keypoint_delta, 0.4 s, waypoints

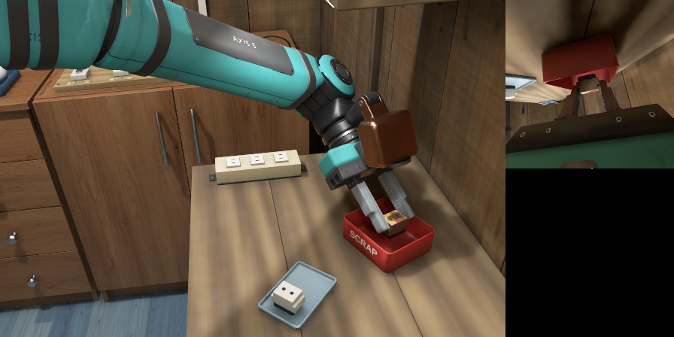R 172 436 520, 39 61 -70, 87 0 48, 36. Camera 1290, -3 55 84, 100 6 0

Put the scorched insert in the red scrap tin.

R501525499509501506490500495
